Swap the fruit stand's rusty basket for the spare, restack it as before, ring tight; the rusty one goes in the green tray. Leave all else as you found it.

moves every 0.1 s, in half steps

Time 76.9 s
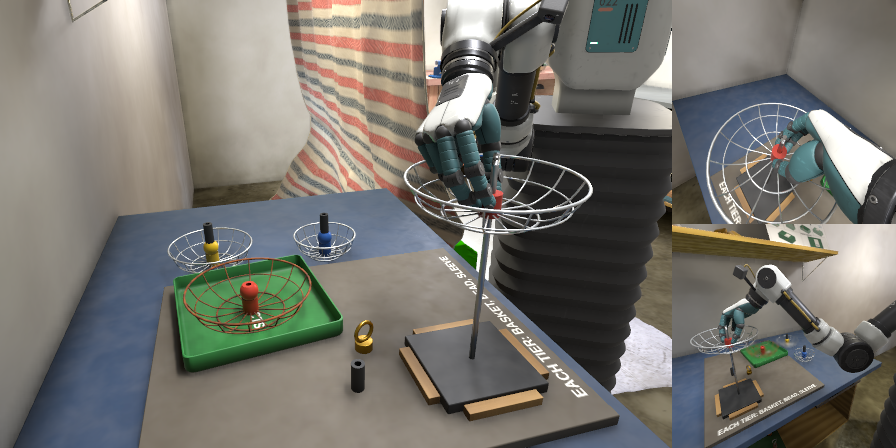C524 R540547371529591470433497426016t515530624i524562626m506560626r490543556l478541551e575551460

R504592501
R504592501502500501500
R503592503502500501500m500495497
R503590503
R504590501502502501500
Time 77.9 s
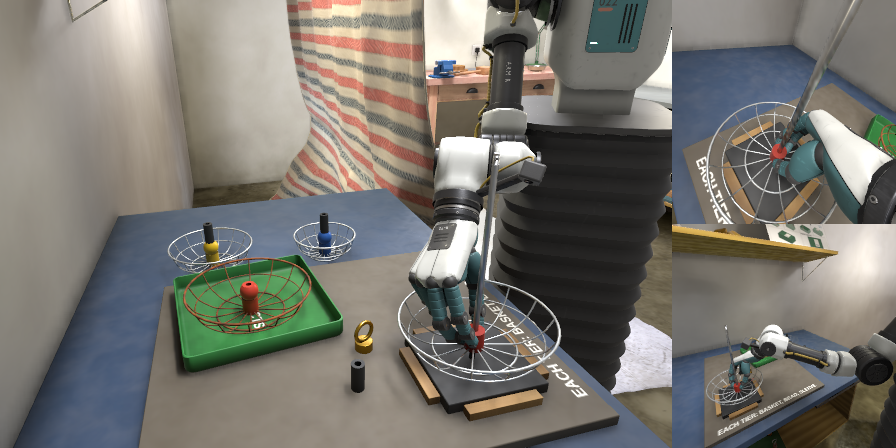C524 R540591371528592474433500426015t514530624i524562626m506559624r490543556l478541551e580563474

R504532501t502512497i499490497m500496499
R504512501t501504499i500497499m500499500
Rt500499500i500501500m500501500
Rt500497500i499504500m500504500
Rt500495500i499505500m500506500
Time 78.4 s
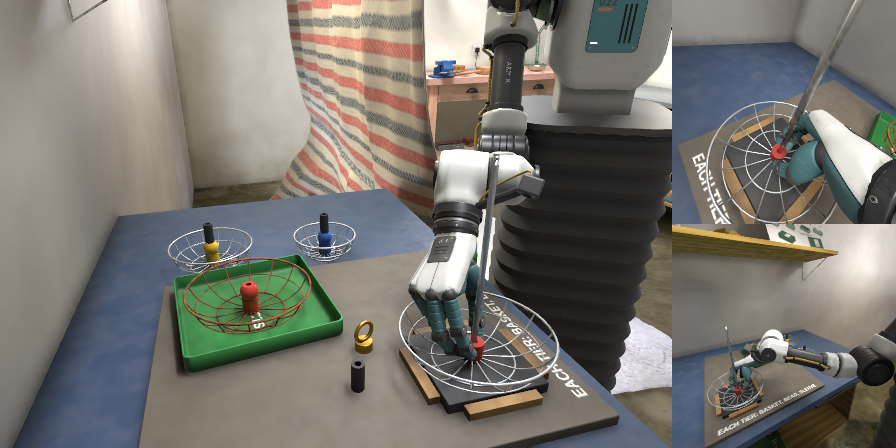C524 R541594371528592474432500426020t514527624i524564626m506561625r490543556l478541551e580563475

R501498503t501493500i499508500m500509501r500499502l500499504
Rt501497500i500505500r500498506l500499503
Rm500504500r500499504l501498506
Rl500500503
Rt500501500r500500502l500500503
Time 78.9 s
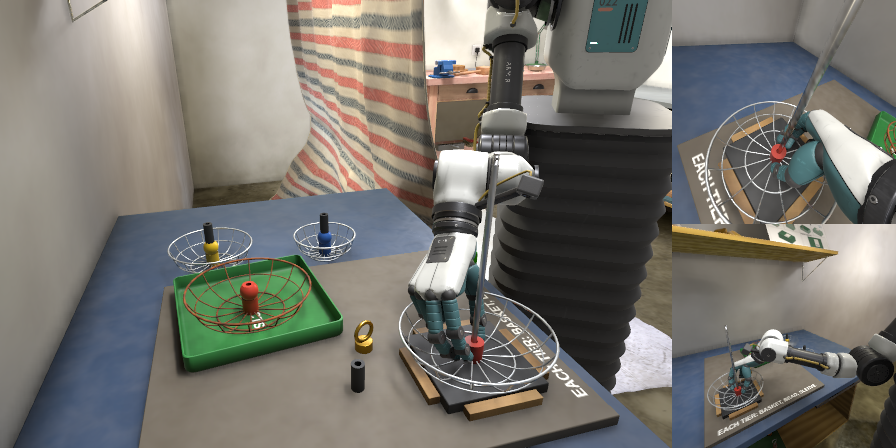C524 R540594371528592474432500426031t515524624i523570626m506569625r490541561l478540557e580563475

Rl500500502
Rr500500502
Rr500500502l501500501
Rr500500502l501500501
R503486503t500498500i500501499m500502500r500500502
R503462503
R495438509r500499501l500499501
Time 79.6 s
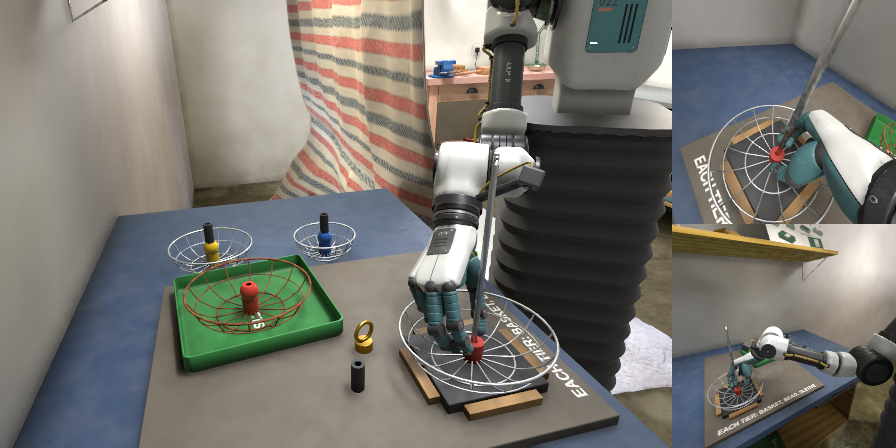C524 R540589371528592474432500426033t515523624i524571625m506571625r490541565l479540559e580563474

R483426520i500501500r500499501
R467432529
R454448533502500501500
R435462534
R414468537500502500500
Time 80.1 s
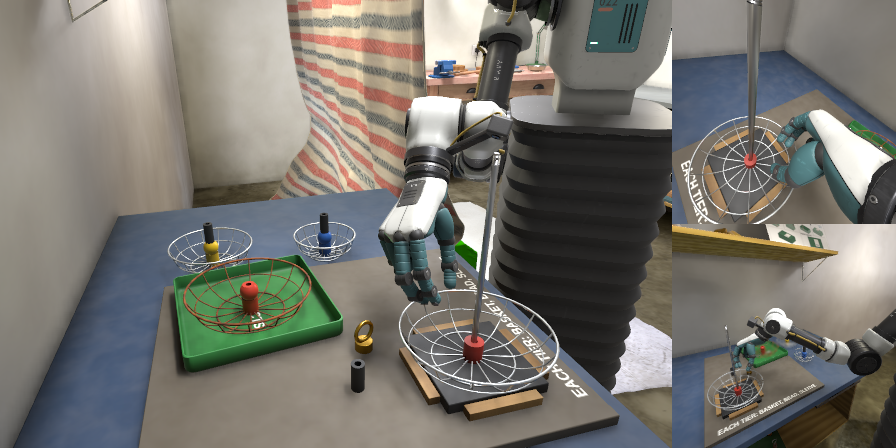C524 R528576378528593475432500426034t515522624i524571625m506571625r490540566l479539560e570561476

R399470539498504499500
R394474541498504499500
R392476541498504499500
R392478543498504499500
R392484543498504499500
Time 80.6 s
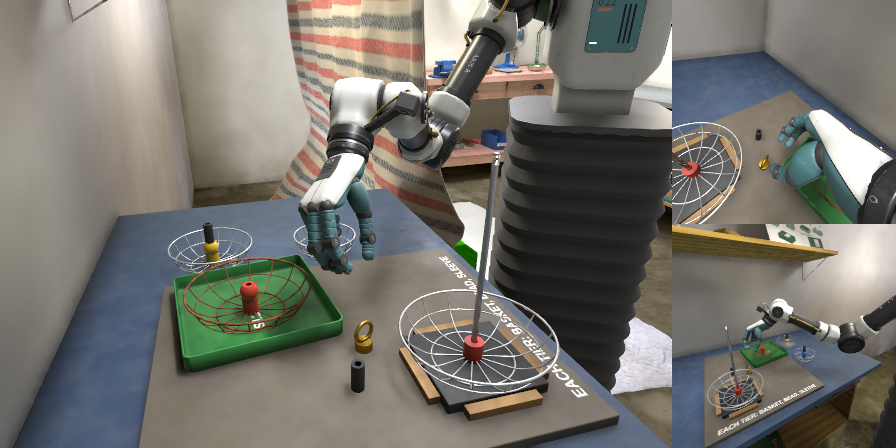C524 R502571387528592473430500429034t515522624i524571625m506571625r490540566l479539560e547555485

R391490545498504499500
R393498545498504499500
R394506548500504500500
R398520549500504500500
R404536549498506499500
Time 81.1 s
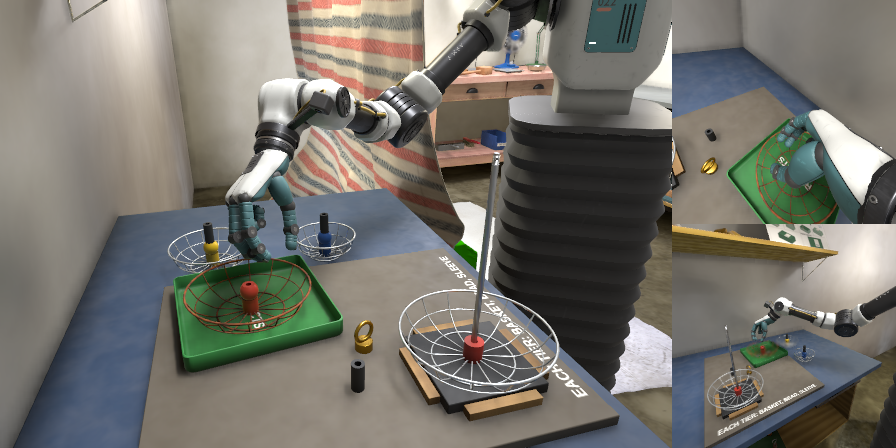C524 R475573397528592472428500430034t515522624i524571625m506571625r490540566l479539560e531545492

R421550544
R445558533498504499500
R472550520
R494538511
R504518508
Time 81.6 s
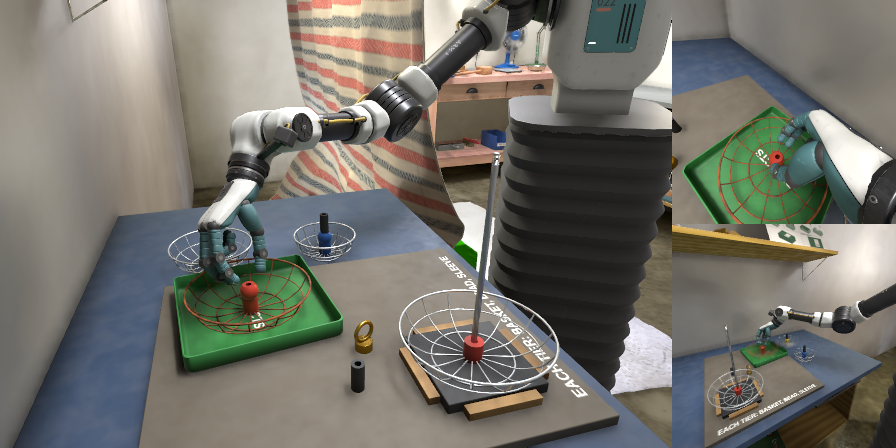C524 R464585402529591470427500432034t515522624i524571625m506571625r490540566l479539560e528541492

hold
hold
hold
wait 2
R503510503
R504524501t500505500i500496500m500496500
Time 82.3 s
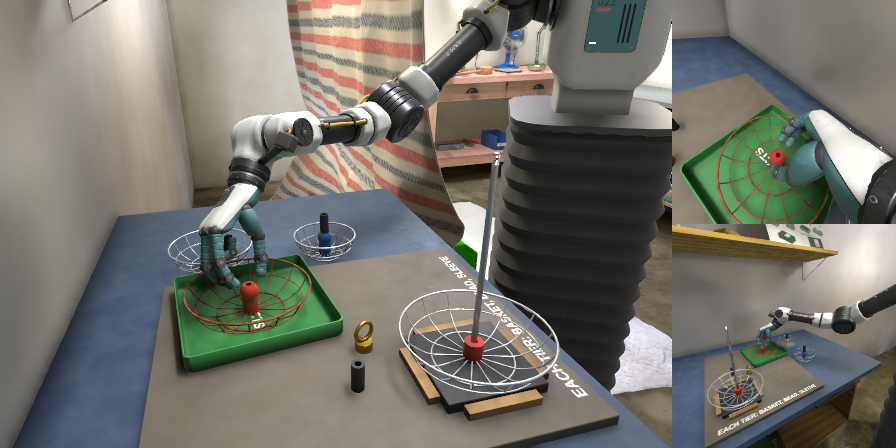C524 R464588402528591470427500432034t515522624i524571625m506571625r490540566l479539560e529542491

R506530502
R507522504t500505500i500496500m500496500
R506510506t500505500i500496500m500496500
Rt500504500i500496500m500496500
Rt500499500i500496500m501500500
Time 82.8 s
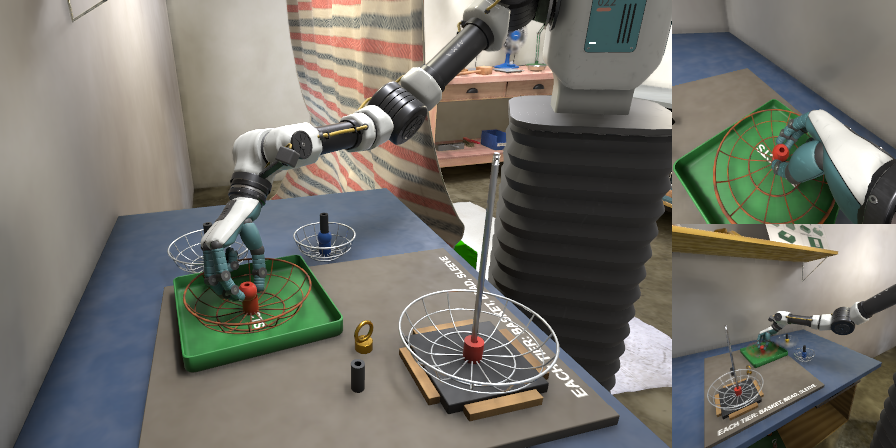C524 R464592402528591470427500432023t515528625i524565625m506566625r490540566l479539560e530542489

Rt500503499i500499500m500499500
Rt501508498i500499499m500497499r500500499l500501499
Rt501512497i499498499m500495498r500500497l501500497
Rt501508498m500496498l501501497
Ri499496499r500500497
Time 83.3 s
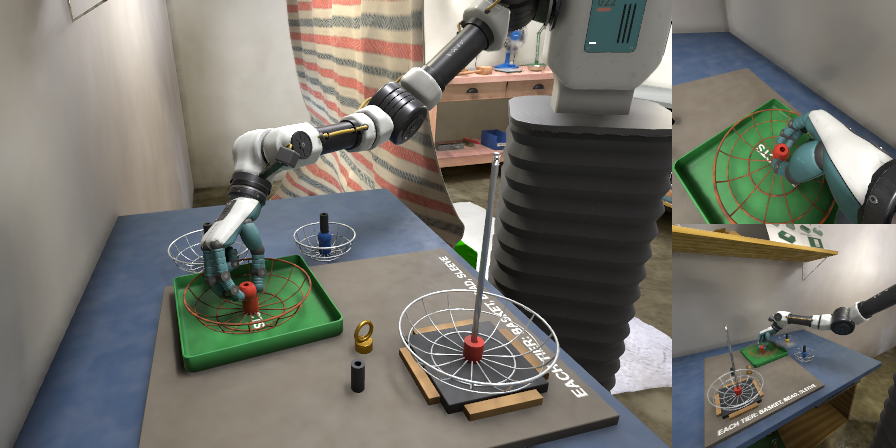C524 R464592402528591470427500432021t515530624i523565625m506566625r490540563l479539557e530542489

Rt500507498r500500497l501500497
R506494506t500508498l500500498
Rm500496499r500500497l500500498
Rr500501497l500500498
Rt500509498m500495499l500501498
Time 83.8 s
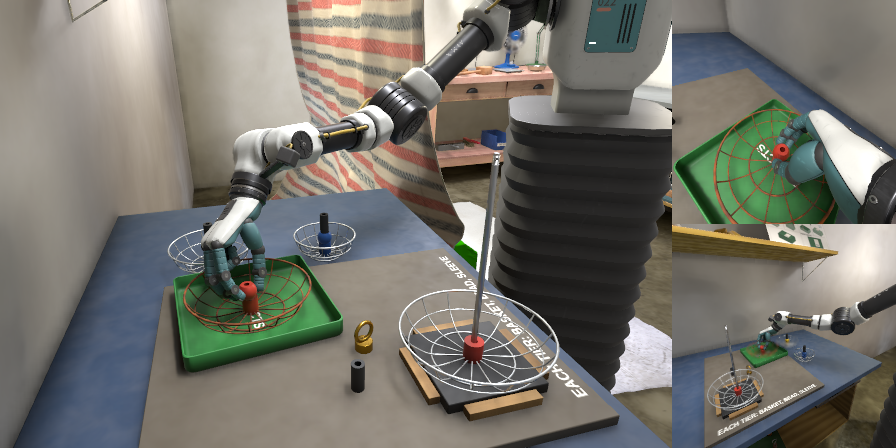C524 R464592402528591470427500432021t515530624i523565625m506566625r490541559l479540554e530542489

Rr500501498l500501498
Ri500496499r500501498l500501498
R504484506
R506468506501502503500t500510498r499501499l500501499
R514444502r499501499
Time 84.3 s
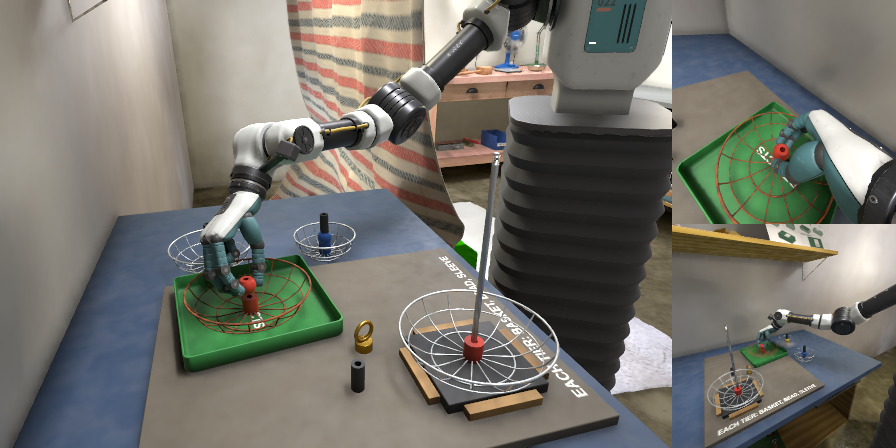C524 R464588402527592471426500432021t515530624i524565625m507566625r490542556l478541551e530542490

R524424497501500503500i499495499m499494498
R539408490r500501499
R552402483500498500500t501510497
R562404478500498500500
R567406475500496500500
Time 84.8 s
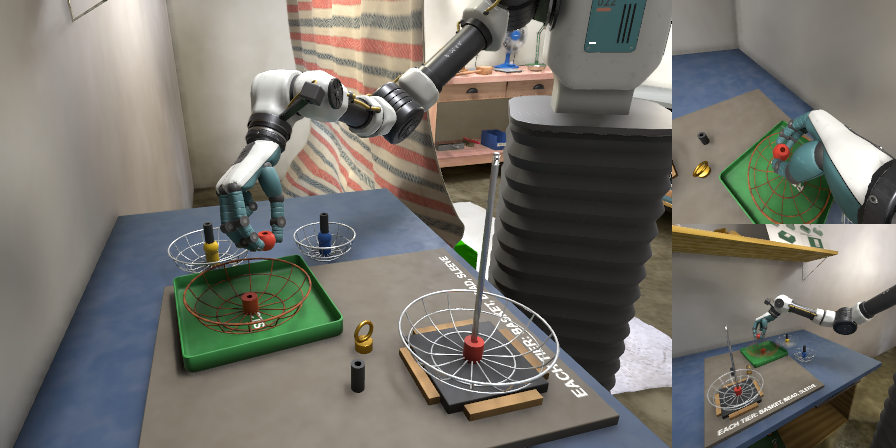C524 R475567397527592471427500431020t515530624i524565625m506566625r490543556l478542551e529543493

R571408475
R572410473
R574412471500498500500
R576414472500496500500
R576414472
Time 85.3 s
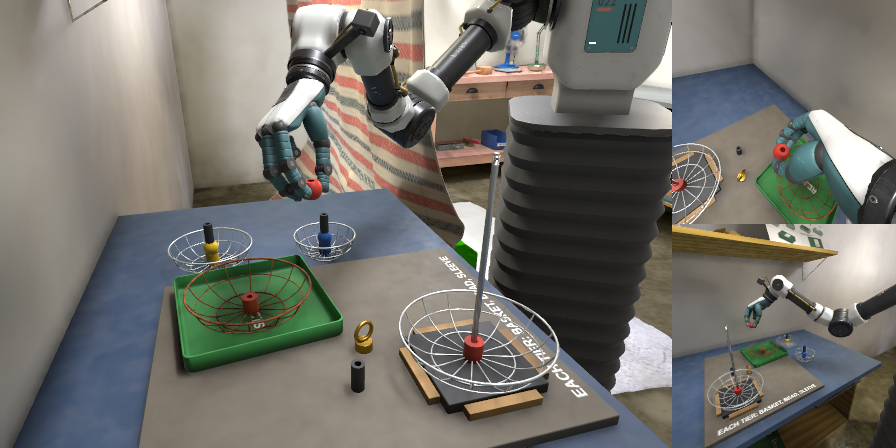C524 R493545389527592472429500430020t515530624i524565625m506565625r490543556l478542551e533543484

R577418470
R579418471501496498500
R581420470
R583424470500496500500
R588426469
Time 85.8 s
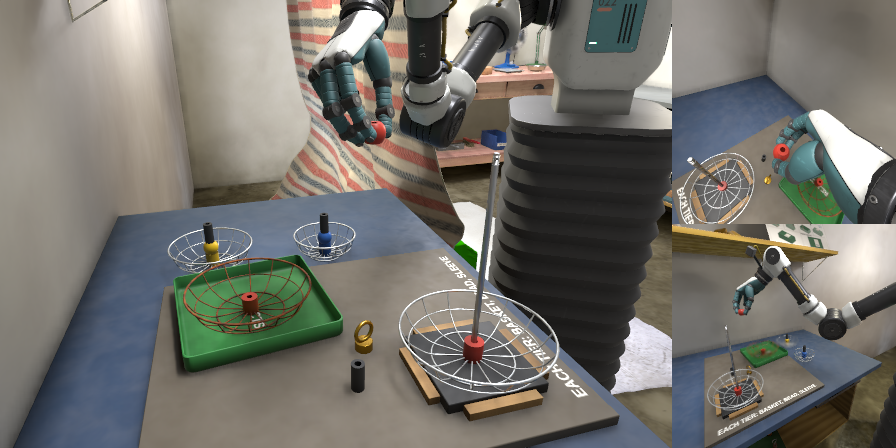C524 R512526381528592473431500428020t515530624i524565625m506565625r490543556l478542551e544539465

R592434469500498500500
R595442466
R597464466500498500500
R596488470500496500500
R583516476
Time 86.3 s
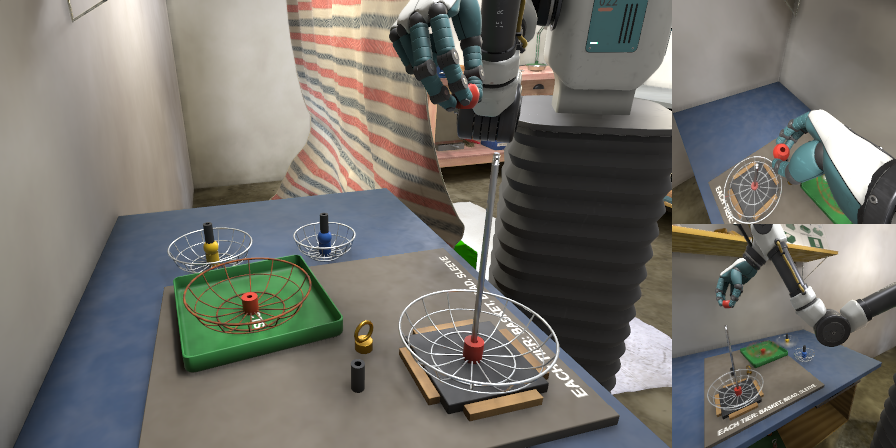C524 R535517373529592473432500427020t515530624i524565625m506565625r490543556l478542551e563534449

R560536484
R537542491500498500500
R516536497t499510498
R506522502
hold
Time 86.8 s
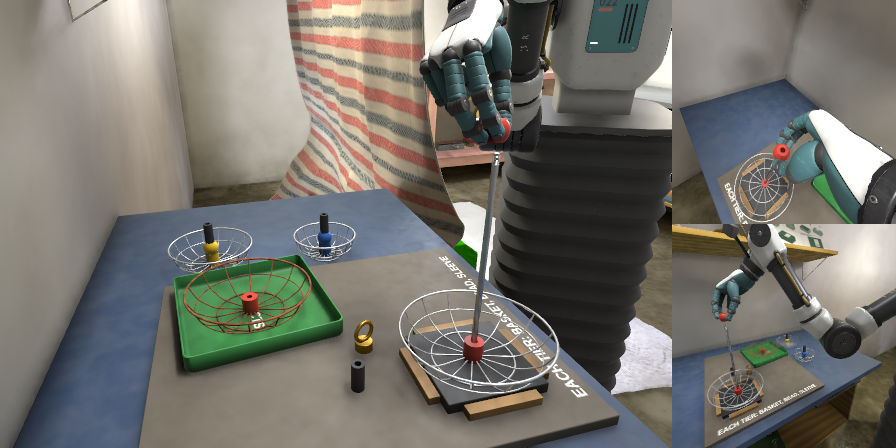C524 R541525370529592474433500426020t514530625i524564625m506566625r490543556l478542551e572540450

hold
hold
Rt501511497
R503500503
R503500503
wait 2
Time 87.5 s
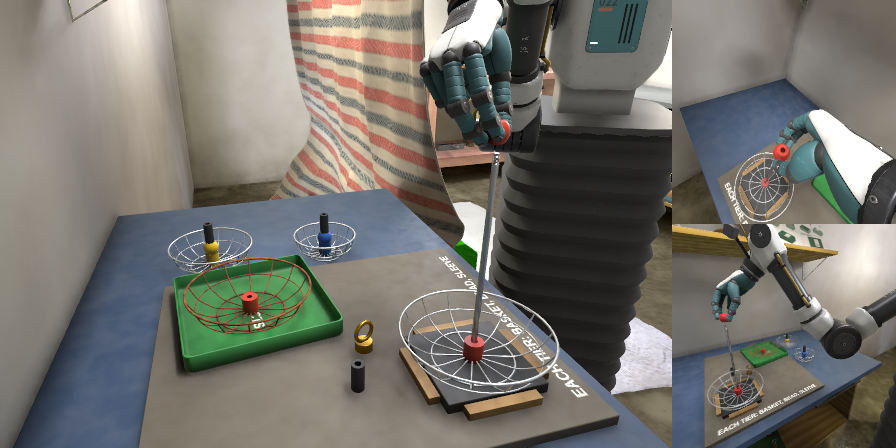C524 R541526371529592474433500426020t514530625i524564625m506566625r490543556l478542551e572540450

R508504502503500499500
R510508501505500497500
R510512501
R506514502
R503516503
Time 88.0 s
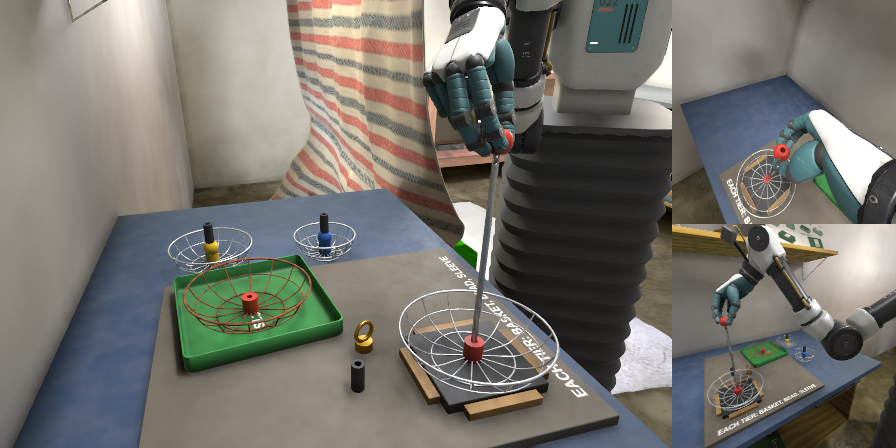C524 R542529370530592476433503426020t514530625i524564625m506566625r490543556l478542551e573540450

R503518503
R503518503
R503524503
R503542503
R504562501
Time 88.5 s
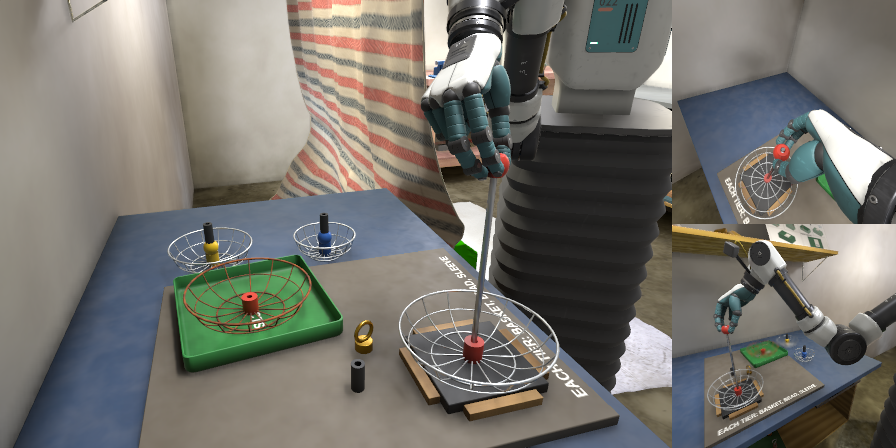C524 R542536370530592476433503426020t514530625i524564625m506566625r490543556l478542551e574544453

R504582501499500502500t502510497m501494497
R503588503
R503594503497500501500
R503594503
R503596503
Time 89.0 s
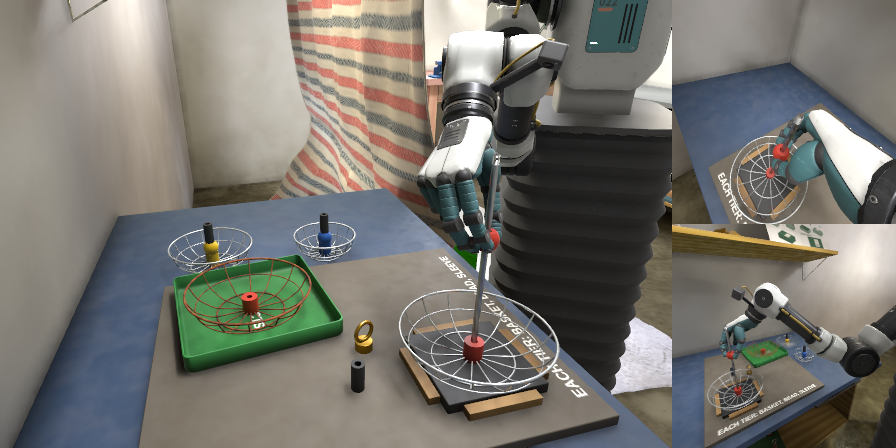C524 R542559370530592475433502426020t515530624i524564625m507565625r490543556l478542551e577555463

R503594503
R503594503497500501500
R503594503
R505590504
R503580503
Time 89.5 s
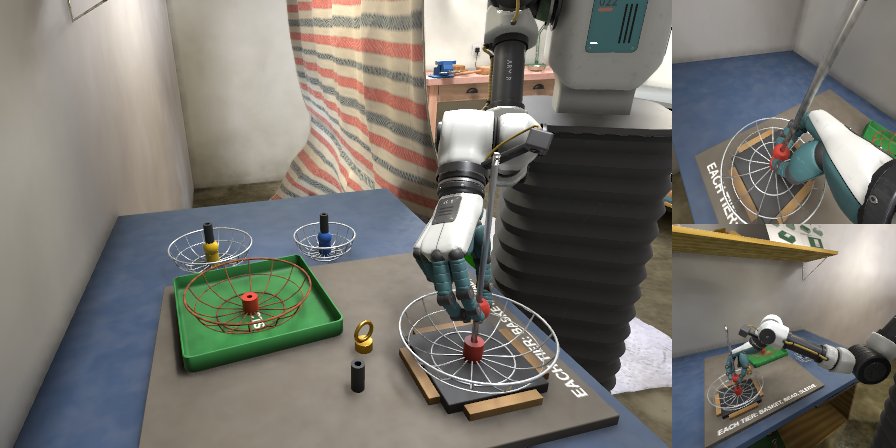C524 R542582371530592474433501426020t515530624i524564625m507565625r490543556l478542551e579561472

R503558503
R504534501t501508498i499497499m500496499
R504514501t500503500i500499500m500499500
Rt500499500i500501500m500501500
Rt500497500i500503500m500503500
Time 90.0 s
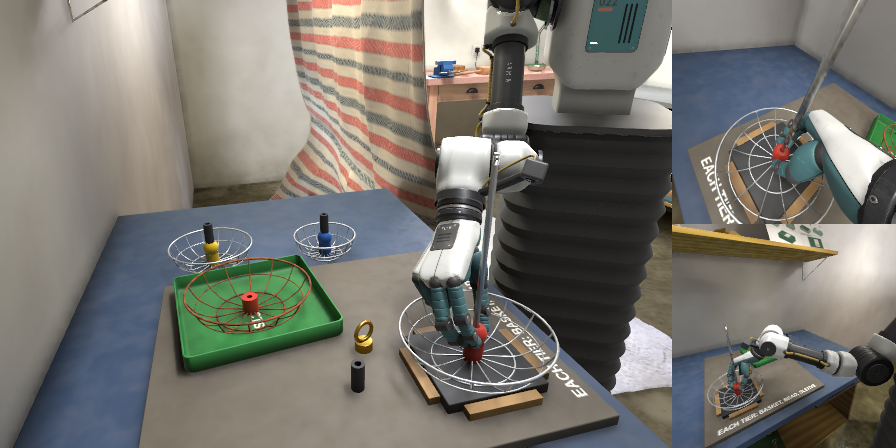C524 R542589370529592474433501426023t515528625i524565625m507567625r490543556l478542551e580563474

Rt500496500i500504500m500504500
Rm500503500
Rm500501500r500499502l500499501
Rr500498506l500499503
Rt500499500r500499505
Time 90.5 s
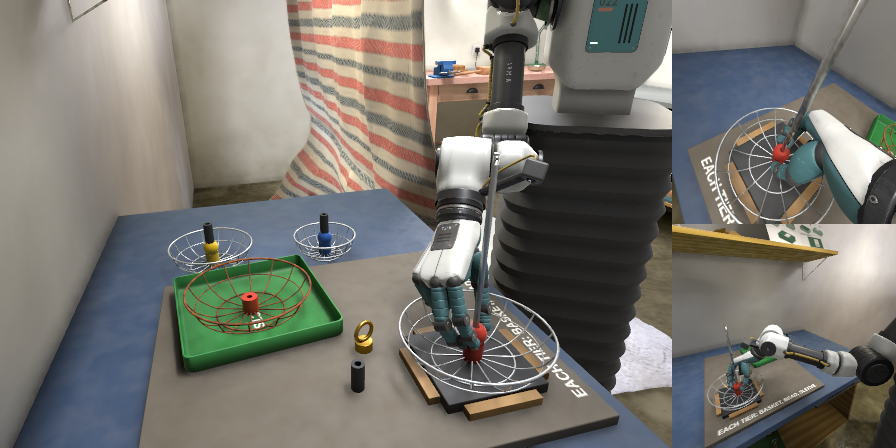C524 R542589370529592474433500426030t515525625i524569625m507570625r490541559l478541553e580563474

Rr500499503l501499506
Rr500500502l501500503
Rm499500500r500500502l500500503
Rr500500502l500500502
Rr500500502
R500484506t500498500i500503500m500502500r500500502
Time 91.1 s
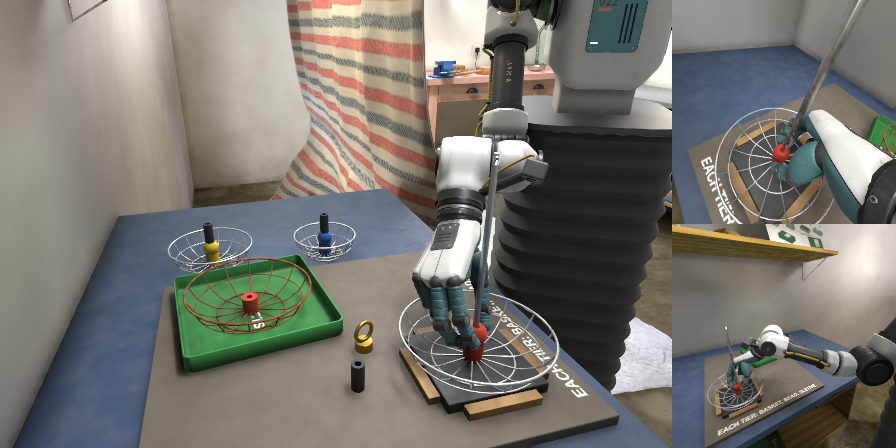C524 R542589370529592474433501426030t515524625i524569625m506570625r490541564l478540558e580563474

R494462511r500500502
R482444517499502502500i500502500l501499501
R467436525498504499500
R443440521498508499500t500505500i500495500m500495500r500499501
R418446507497512497500
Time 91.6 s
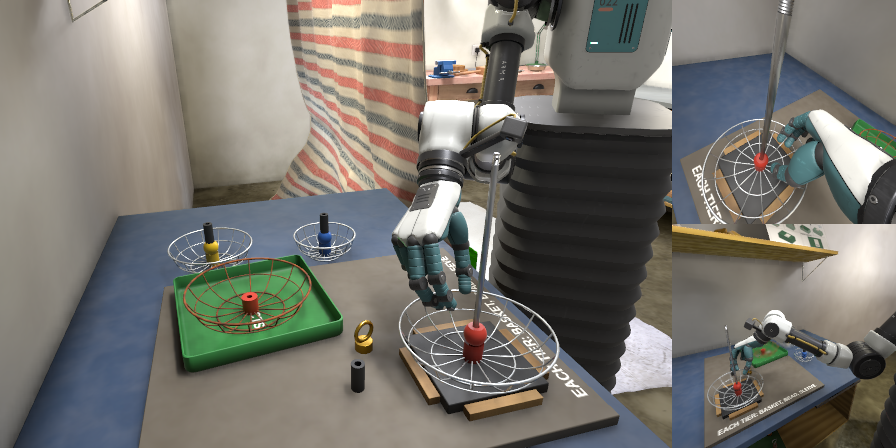C524 R533576374529592472430500429029t515525625i524569625m506569625r490540566l479539560e574562475

R401464487497516497500i500495500
R399490469497520497500t501505499i500498500
R405518457497520497500t500501500i499500500
R417540452496520499500i500499500m500499500
R436556463496518499500
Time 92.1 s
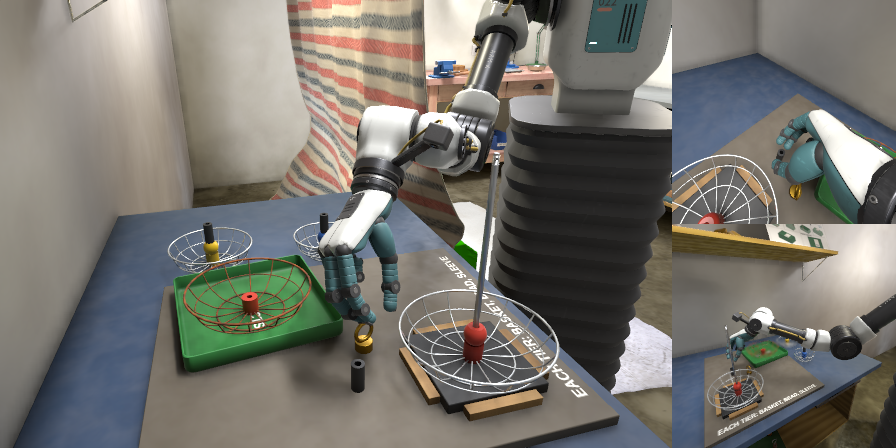C524 R509578364527590465420501440023t515528625i523566625m506566625r490540566l479539560e559552467

R459564476496516499500
R482558490496512501500
R498540499
R505522504i500501500
R507506504500502500500
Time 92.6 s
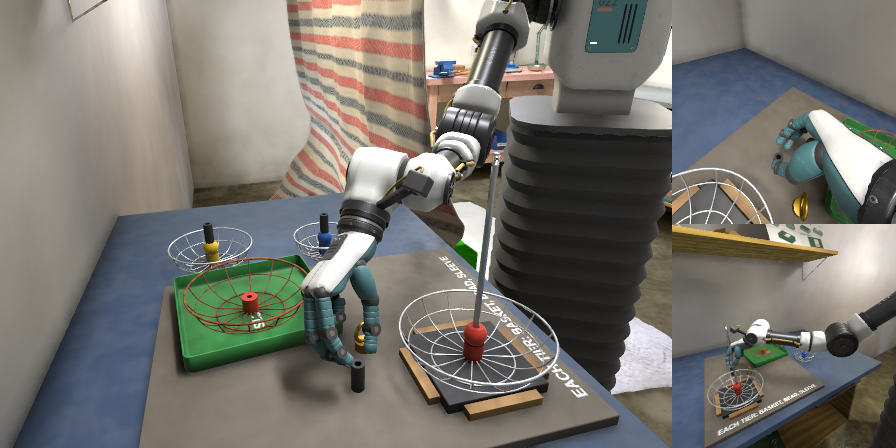C524 R504589362524589462416500446023t515528625i524566625m506566625r490540566l479539560e559549464

hold
hold
hold
hold
R503514505t500506500i500495500m500496500
R503530505
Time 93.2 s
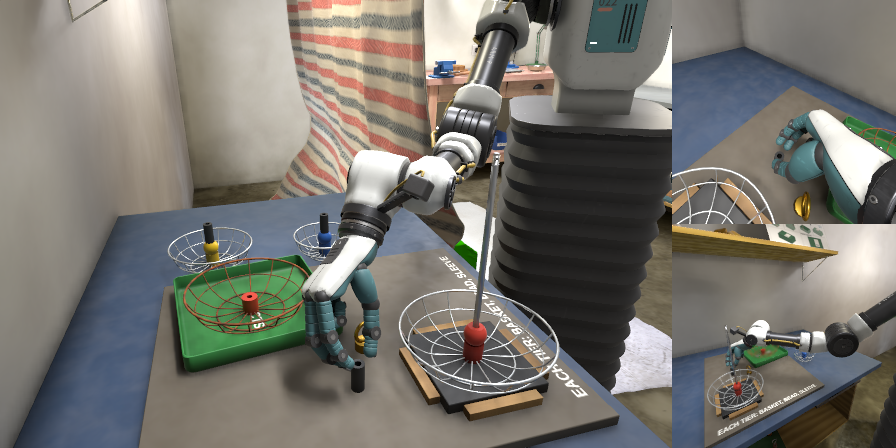C524 R504591362525589462416500446018t515531625i524564625m506564625r490540566l479539560e559548464

R504534506t500506500i500495500m500495500
R505524504t500505500i500495500m500495500
R504512506t500505500i500495500m500495500
R504502506t500500499i500494500m500501500
Rt500506498i499499499m500499499
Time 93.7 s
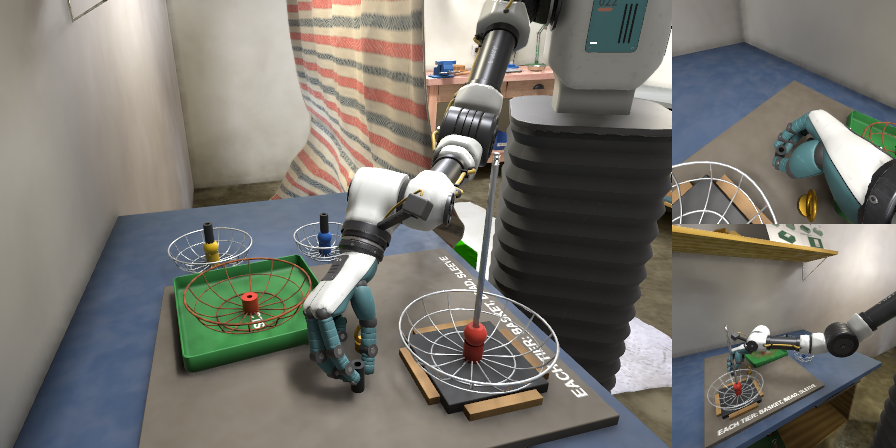C524 R504596362524589462416500446011t515533625i524558626m506560625r490540566l479539560e559548463

Rt501511496i499498498m500497498r500501498l500500498
Rt501513496i499498498m500495498r500500497
R504486506505500504500t501509498m500496499r500500497l501500497
R505468504512498508500t500508498i499496499r500500497
R506438500514496509500r500500497l501501497
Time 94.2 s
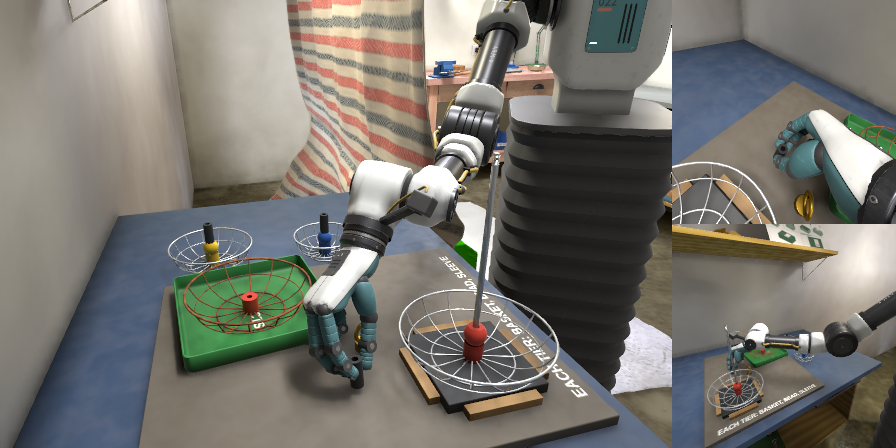C524 R504593362522592466416500446009t515536624i524559625m506560625r490540562l479539556e560548462

R508410502508494507500r500500497
R509390505503494503500
R511382506500492500500m500495498r500501497l500500498
R515376505500492500500t501509497i499495498l500500498
R519378506500490500500t501510497m500494497r500501497l500500498
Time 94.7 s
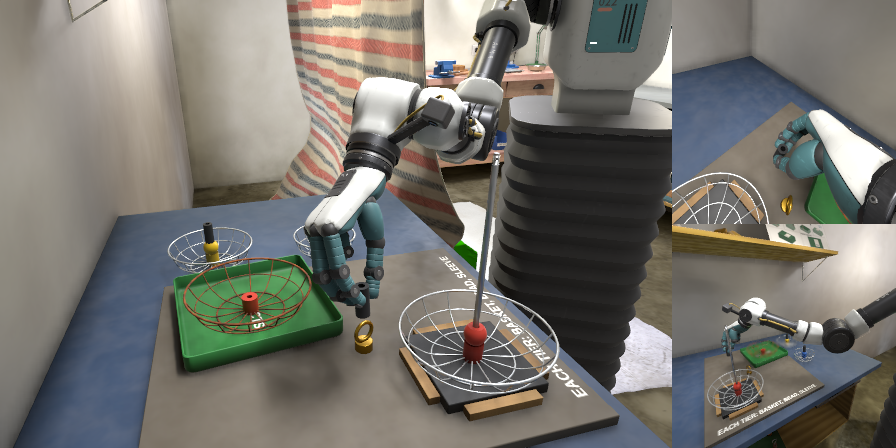C524 R506566362522593470419500441009t515536624i524559625m506560625r490541558l479540553e558544460

R525380508500492500500l500501498
R529378509500492500500t501511496r499501498
R534380511500492500500i499495499
R538382512500490500500r499502499l500501499
R544386512501490498500
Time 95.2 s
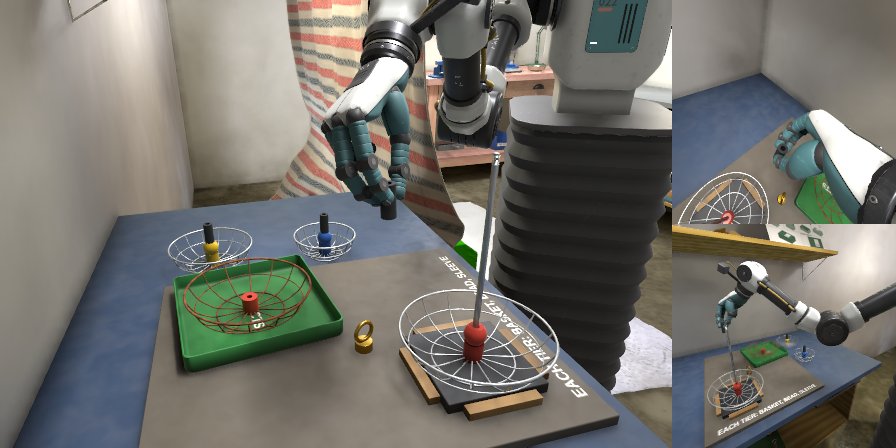C524 R514537364524593471424499435008t515536624i524559625m506560625r490542556l478541551e557537454

R550390514501490498500
R560396515500490500500
R572406519500490500500
R584430521500492500500
R594462522500492500500
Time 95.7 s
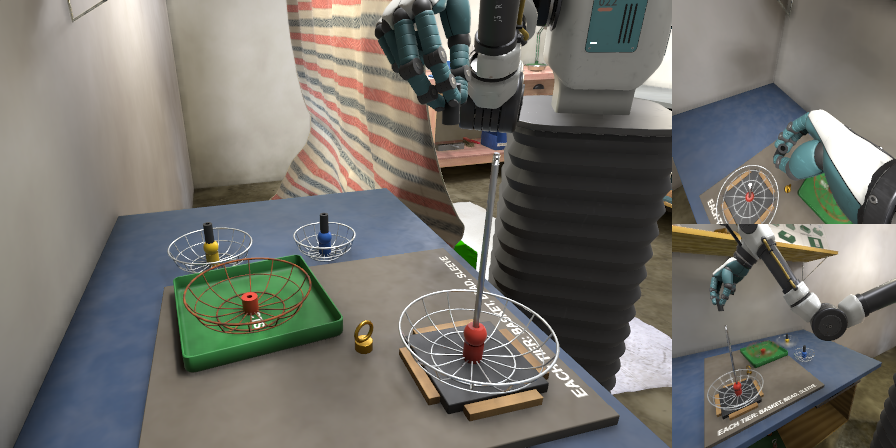C524 R530515368526593473429499430008t515536624i524559625m506560625r490543556l478542551e563530446

R586498521502492501500
R566528517502492501500
R539540510501494498500
R517536506
R505524504500498500500
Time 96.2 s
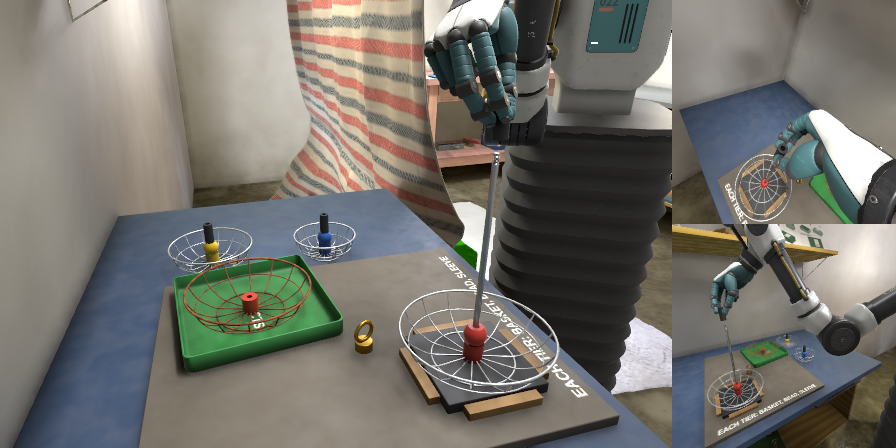C524 R541522370528593474432500426008t515536624i524559625m506560625r490543556l478542551e573536447

Rt500510497
hold
hold
R507504504496500507500
R508510509494500513500
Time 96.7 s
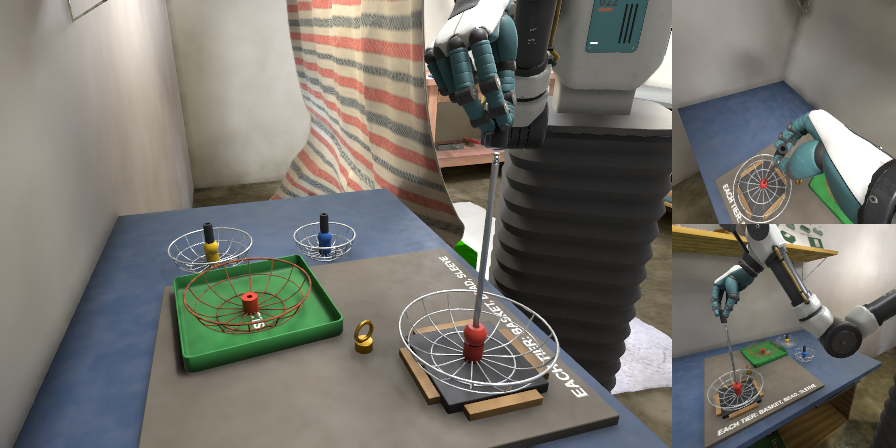C524 R541523370525593473433497426009t515536624i524559625m506560625r490543556l478542551e574538448

R508514509494500511500
R505512504
R503516503
R503520503
R503524503
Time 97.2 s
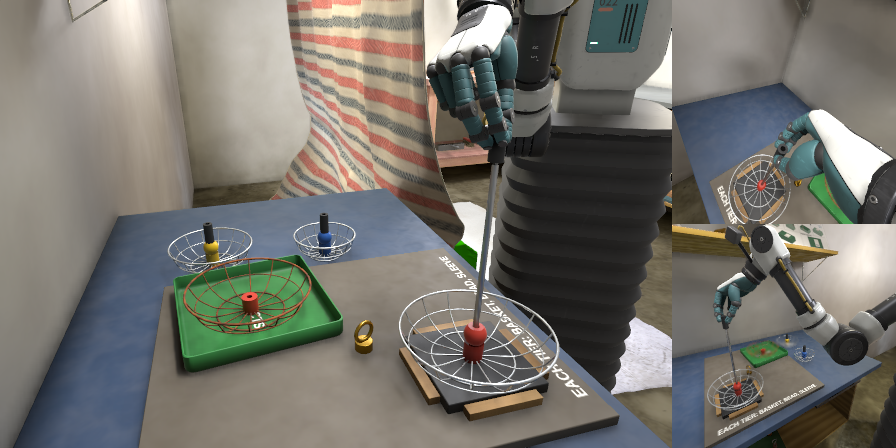C524 R542528371522593472433494426009t515536624i524559625m506560625r490543556l478542551e577542451

R504528501
R503548503501500498500
R503572503499500496500
R501588503499500496500
R501594503499500496500
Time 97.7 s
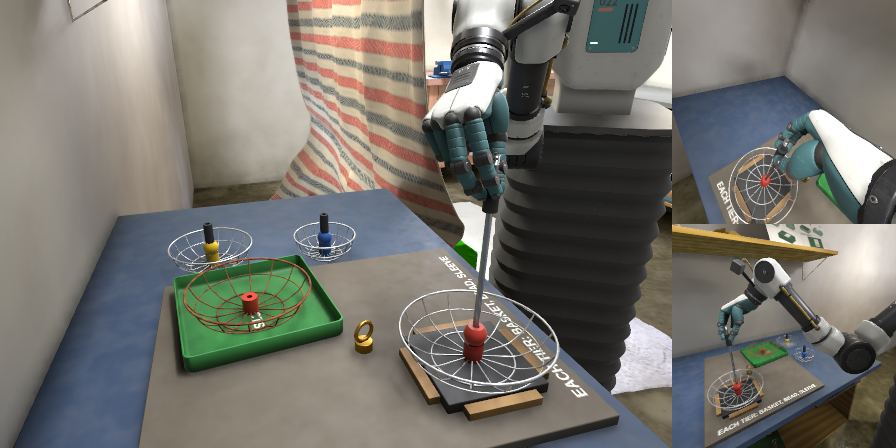C524 R541544371525593472433495426009t515536624i524559625m506560625r490543556l478542551e578550457

R503598503499500496500
R503600503500500494500
R501600503500500494500
R501598503500500494500
R501594503499500496500
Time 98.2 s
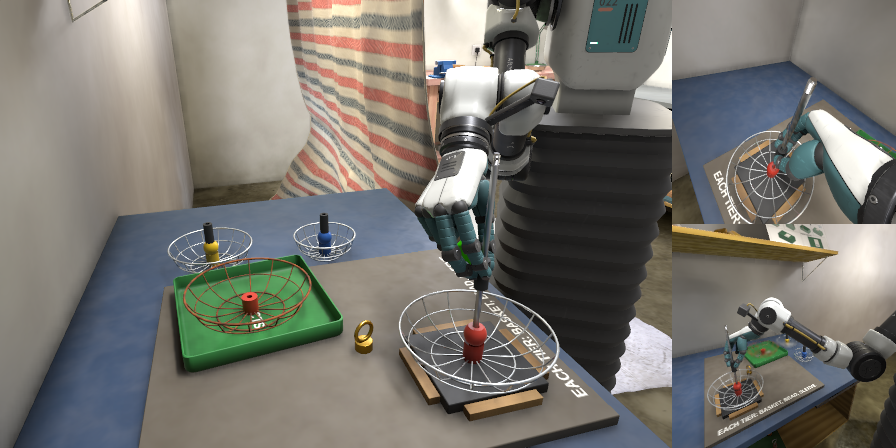C524 R541569371530591472433499426009t515536624i524559625m506560625r490543556l478542551e578559468

R503586503499500496500
R503562503
R503536503t501508498i499496499m500495498
R503516503t500503499i500499499m500498499
Rt500499500i500501500m500501500
